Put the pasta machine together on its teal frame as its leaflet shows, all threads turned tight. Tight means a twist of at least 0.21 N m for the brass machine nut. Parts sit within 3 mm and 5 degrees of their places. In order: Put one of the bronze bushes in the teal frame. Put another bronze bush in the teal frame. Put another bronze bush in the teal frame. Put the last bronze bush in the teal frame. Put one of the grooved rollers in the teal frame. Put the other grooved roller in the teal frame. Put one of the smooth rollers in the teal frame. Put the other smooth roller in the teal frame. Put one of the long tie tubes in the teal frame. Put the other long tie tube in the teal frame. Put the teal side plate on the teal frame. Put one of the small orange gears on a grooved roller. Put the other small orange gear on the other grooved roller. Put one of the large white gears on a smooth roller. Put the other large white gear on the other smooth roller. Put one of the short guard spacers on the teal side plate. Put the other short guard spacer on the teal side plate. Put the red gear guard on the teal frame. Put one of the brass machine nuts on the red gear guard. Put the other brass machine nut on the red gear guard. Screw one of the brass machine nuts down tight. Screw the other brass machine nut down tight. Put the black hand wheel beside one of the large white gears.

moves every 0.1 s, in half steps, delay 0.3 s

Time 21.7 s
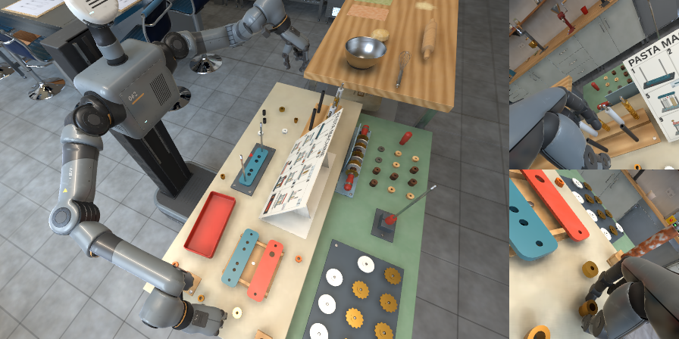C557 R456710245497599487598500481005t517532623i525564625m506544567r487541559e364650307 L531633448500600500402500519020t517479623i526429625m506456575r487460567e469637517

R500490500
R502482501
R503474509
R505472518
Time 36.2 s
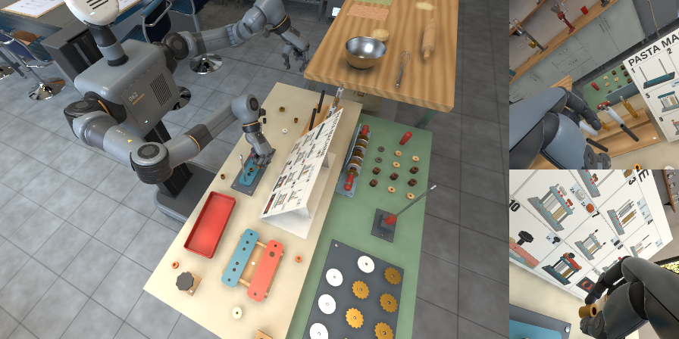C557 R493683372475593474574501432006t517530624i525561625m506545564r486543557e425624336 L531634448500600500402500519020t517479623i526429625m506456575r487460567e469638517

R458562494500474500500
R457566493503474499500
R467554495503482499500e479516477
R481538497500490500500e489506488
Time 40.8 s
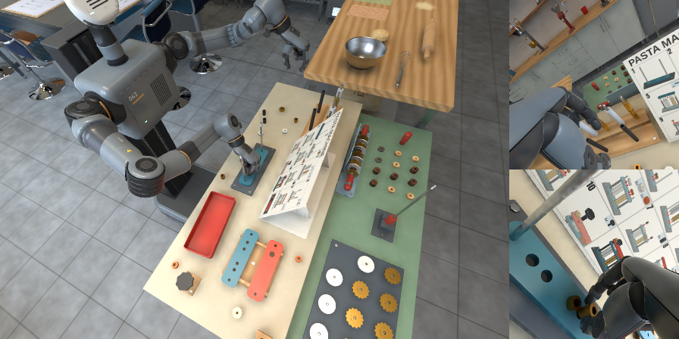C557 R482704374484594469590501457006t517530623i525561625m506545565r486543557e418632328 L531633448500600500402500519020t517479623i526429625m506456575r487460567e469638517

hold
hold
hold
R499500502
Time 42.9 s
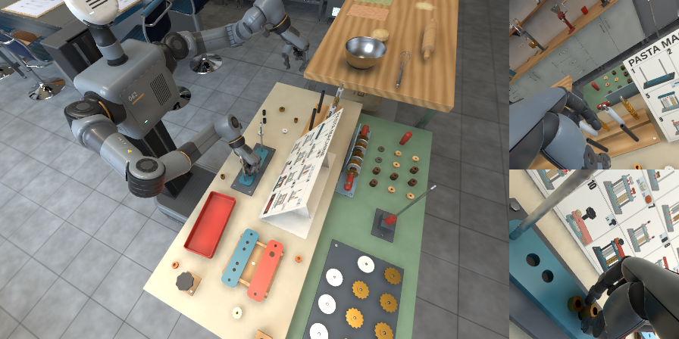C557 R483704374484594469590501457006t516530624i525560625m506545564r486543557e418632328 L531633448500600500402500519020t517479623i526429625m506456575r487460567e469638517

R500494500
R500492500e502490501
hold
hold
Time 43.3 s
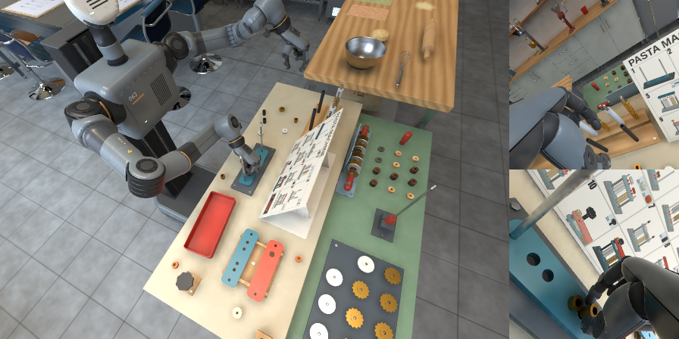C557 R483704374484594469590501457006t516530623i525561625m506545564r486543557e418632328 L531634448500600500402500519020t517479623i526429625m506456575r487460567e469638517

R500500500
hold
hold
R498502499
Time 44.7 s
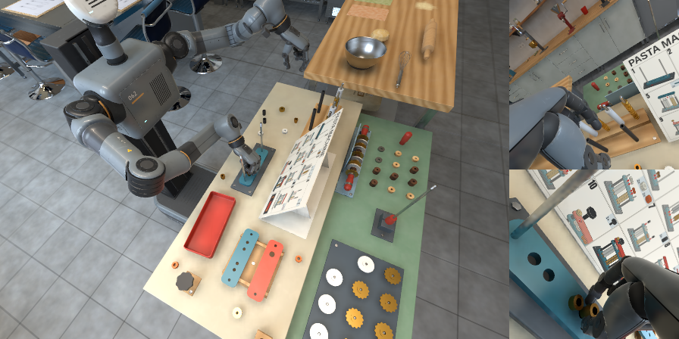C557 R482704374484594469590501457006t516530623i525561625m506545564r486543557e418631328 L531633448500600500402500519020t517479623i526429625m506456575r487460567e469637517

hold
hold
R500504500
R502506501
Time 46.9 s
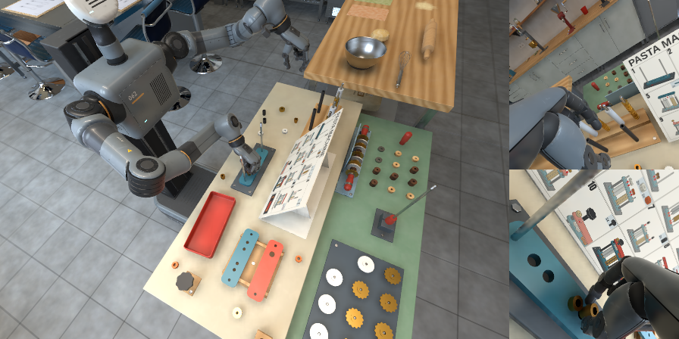C557 R482704375483594469590502457006t516530623i525561625m506545564r486543557e418632328 L531633448500600500402500519020t517479623i526429625m506456575r487460567e469637517

hold
R500500500
R500496500
R500492500
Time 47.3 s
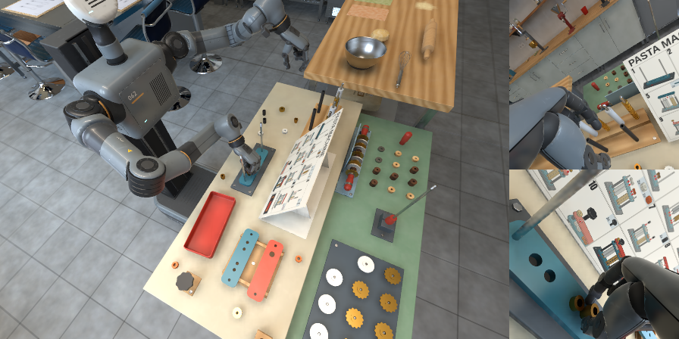C557 R483704375484594469590501457006t516530623i525560625m506545564r486543557e418632328 L531633448500600500402500519020t517479623i526429625m506456575r487460567e469637517

R500492500
hold
R498498499
hold
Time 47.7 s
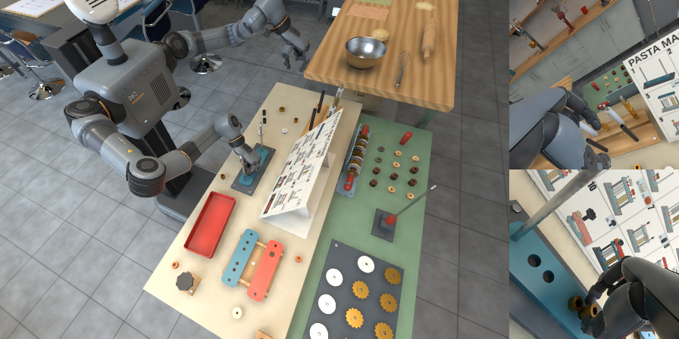C557 R483703375484594469590501457006t516530623i525561625m506545564r486543557e418632328 L531634448500600500402500519020t517479623i526429625m506456575r487460567e469637517

hold
R499504502
R499506502
R499508502
R499508502e502496501
hold
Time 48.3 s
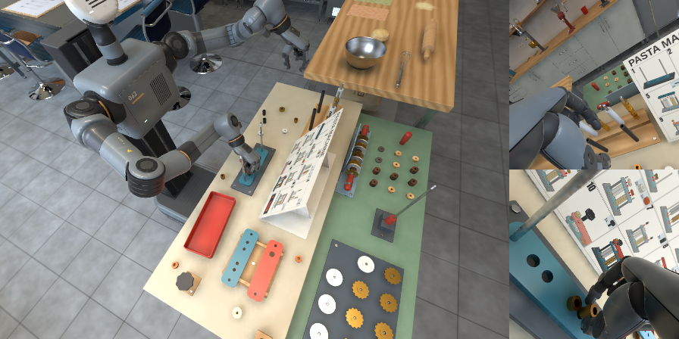C557 R482704375483594469590502457006t516530623i525561625m506545564r486543557e418632328 L531633448500600500402500519020t517479623i526429625m506456575r487460567e469637517

hold
hold
R500500500
R500496500
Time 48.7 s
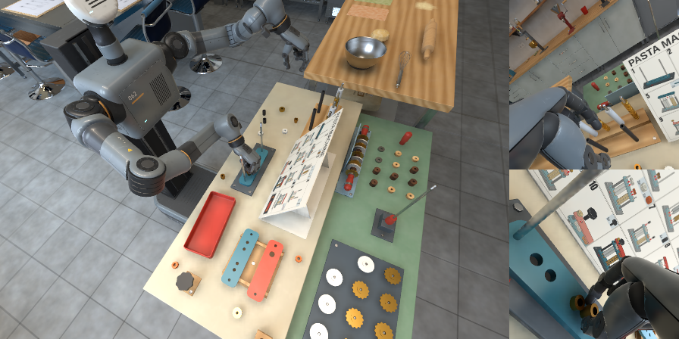C557 R482704375484594469590501457006t516530623i525561625m506545564r486543557e419631328 L531633448500600500402500519020t517479623i526429625m506456575r487460567e469637517

R500492500
R500492500
hold
hold
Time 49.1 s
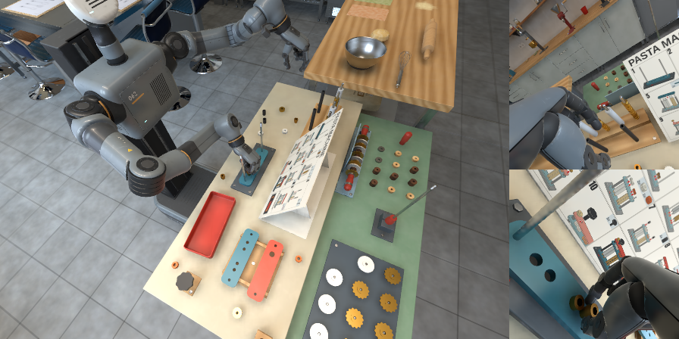C557 R482704375484594469590501457006t516530623i525561625m506545564r486543557e418631328 L531634448500600500402500519020t517479623i526429625m506456575r487460567e469637517

R500498500
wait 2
R501502498
R503502495t502508498i499492498
R502504497
R499506497
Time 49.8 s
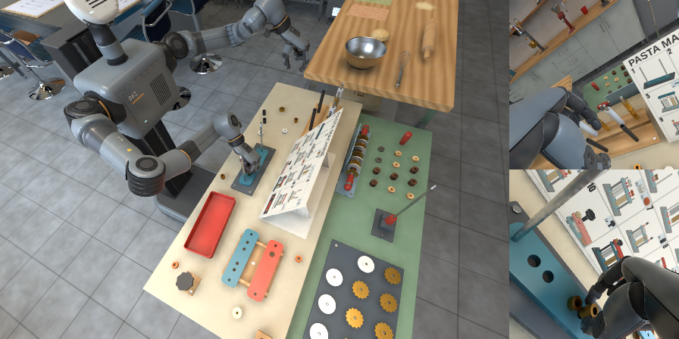C557 R482703375484594469590501457006t516530623i525561625m506545564r486543557e418631328 L531633448500600500402500519020t517479623i526429625m506456575r487460567e469637517

R498508499
R500506500
Rt503507498i500494498
hold
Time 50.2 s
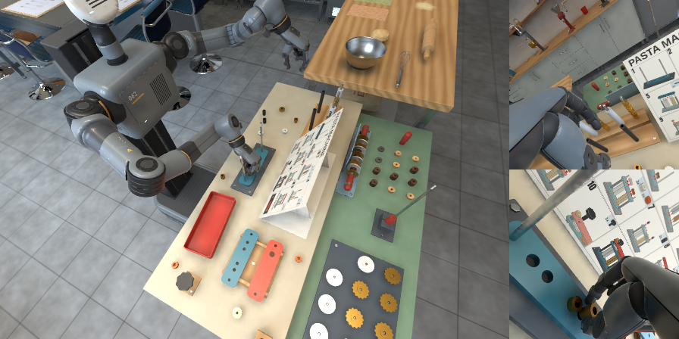C557 R483704374484594469590502457006t516530623i525561625m506545564r486543557e418631328 L531633448500600500402500519020t517479623i526429625m506456575r487460567e469637517

hold
R500500500
R500496500
R500492500
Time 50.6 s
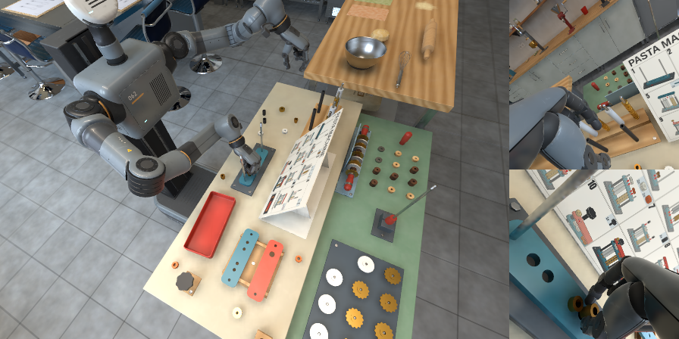C557 R483704374484594469590501457006t517530623i525560625m506545564r486543557e418632328 L531633448500600500402500519020t517479623i526429625m506456575r487460567e469637517

R498492499t501508498i499492497
R497494501
hold
Ri499494498
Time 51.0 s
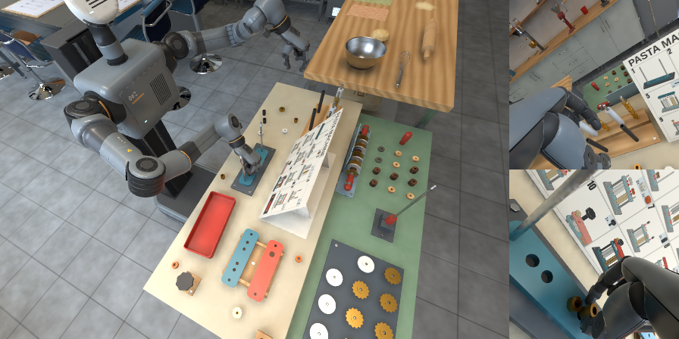C557 R483703374484594469590501457006t518530623i525561625m506545564r486543557e418631328 L531634448500600500402500519020t517479623i526429625m506456575r487460567e469637517

hold
hold
R500500500
R499502502499500497500
R499502502498500496500
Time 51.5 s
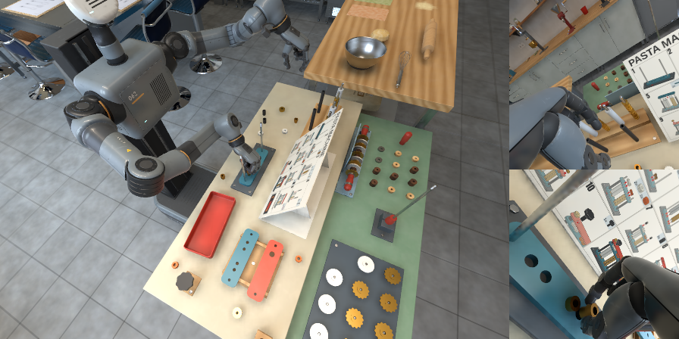C557 R483703374484594469590501457006t517530623i525561625m506545564r486543557e418631328 L531633448500600500402500519020t517479623i526429625m506456575r487460567e469637517

R499502502498500496500
R499500502498500496500
R496502502498500496500
R497502501499500494500
R499502502497500493500
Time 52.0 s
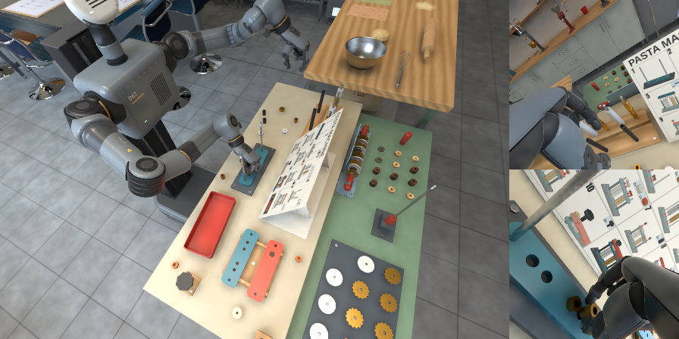C557 R483703375486594468590499457006t517530623i525561625m506545564r486543557e418631328 L531633448500600500402500519020t517479623i526429625m506456575r487460567e469637517

hold
R499502502497500498500
hold
hold
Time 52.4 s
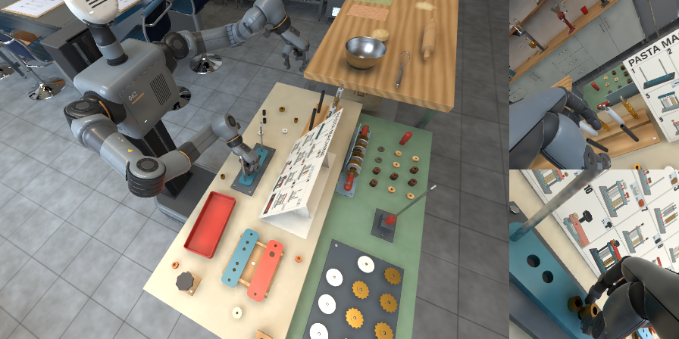C557 R482704375490594466590494457006t517530623i525561625m506545564r486543557e418632328 L531633448500600500402500519020t517479623i526429625m506456575r487460567e469637517

hold
R498500499
R498502499
R498506499
R498506499
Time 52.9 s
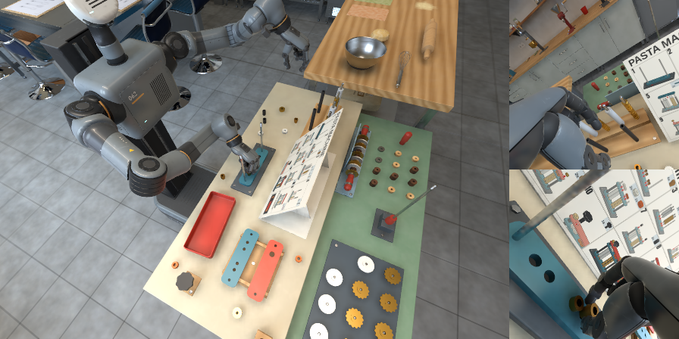C557 R482704375490593465590493457006t517530623i525561625m506545564r486543557e419632329 L531633448500600500402500519020t517479623i526429625m506456575r487460567e469637517

hold
hold
R501502498
hold
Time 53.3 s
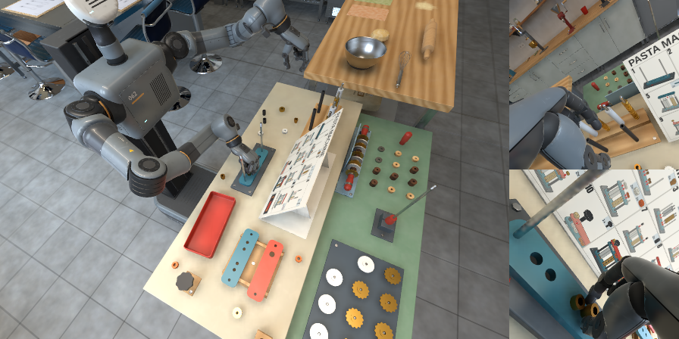C557 R482705375490593465590493457006t517530623i525561625m506545564r486543557e418633329 L531633448500600500402500519020t517479623i526429625m506456575r487460567e469637517

R501504498
R501506498
hold
hold
hold
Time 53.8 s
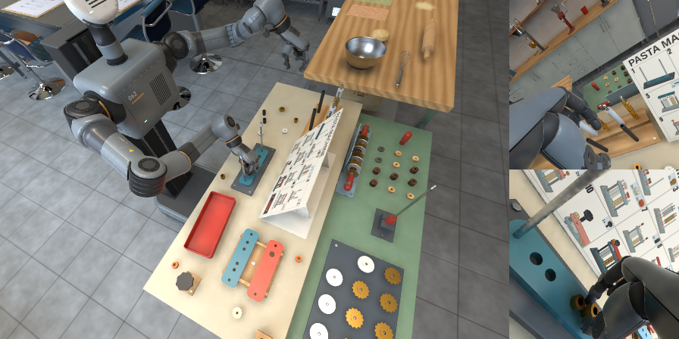C557 R482705375491593465590493457006t517530623i525560624m506545564r486543557e418633329 L531633448500600500402500519020t517479623i526429625m506456575r487460567e469637517

R500504500502498501500
R498504499502490501500
R497504501500482500500
R497504501500478500500e490486486
R498504499500478500500
R500506500499486502500
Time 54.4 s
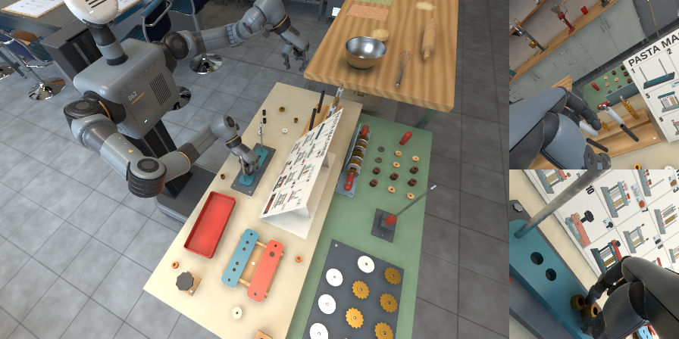C557 R482705375492593465592493461006t517530623i525560624m506545564r486543557e417632327 L531633448500600500402500519020t517479623i526429625m506456575r487460567e469637517

R500508500
R500508500502498501500
hold
hold
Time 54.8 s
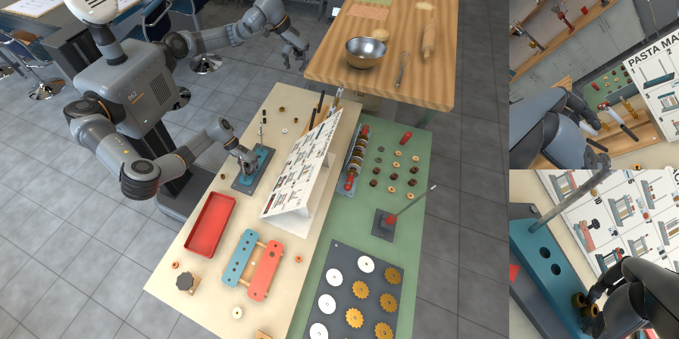C557 R482705375497593464596492473006t517530623i525560624m506545564r486543557e416630325 L531633448500600500402500519020t517479623i526429625m506456575r487460567e469637517

Rt501506499i500496499
Rt500502500i500499500
R500506500t500499500i500501500
Rt500499500i500502500
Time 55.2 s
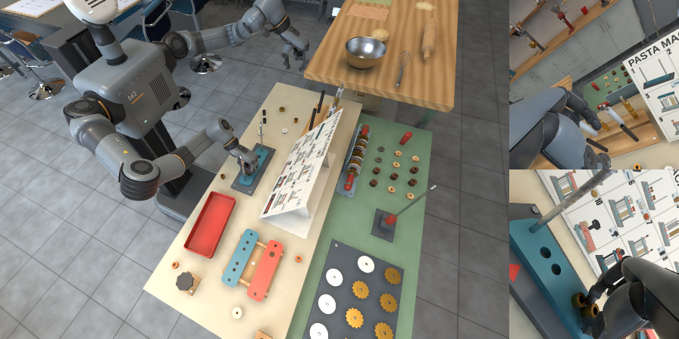C557 R482705375497593464596492473006t517530623i525560624m506545564r486543557e416630325 L531633448500600500402500519020t517479623i526429625m506456575r487460567e469637517

Rt501498500i500503500
hold
Rt501498500
Ri500503501
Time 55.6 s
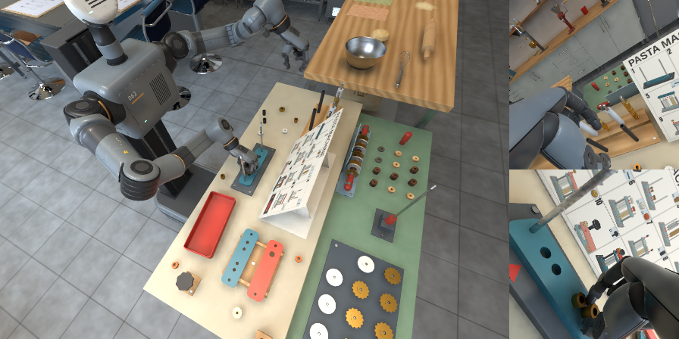C557 R482705375497593465596493473008t516528623i525561624m506545564r486543557e416630325 L531633448500600500402500519020t517479623i526429625m506456575r487460567e469637517

Rt501496500i500505501
Rt502495500i501506501
Ri501507501
hold
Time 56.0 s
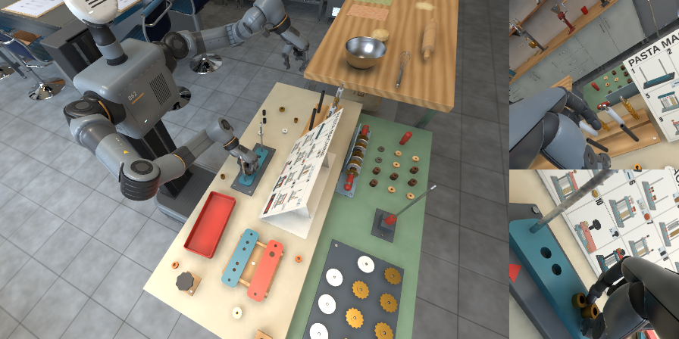C557 R482705375497593465596493473009t516528623i525562624m506545564r486543557e416630325 L531633448500600500402500519020t517479623i526429625m506456575r487460567e469637517

R498504499t501497501
Ri500505501
R501502498t501497501
hold
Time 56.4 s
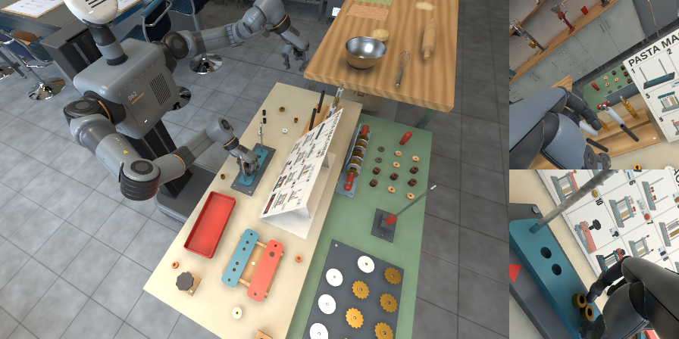C557 R482705375497593465596493473013t517525623i525566624m506545564r486543557e415630325 L531633448500600500402500519020t517479623i526429625m506456575r487460567e469637517

Ri500501500
R498504499i500499500
Ri500498500
R498500499t500495501i500501500m500499503r500499502
R498486499t500494501m500500506r500499505
R499470502500498500500t500494501i500502500m500500506r500498506
R496468509506488499500t500500499m500500506r500499506
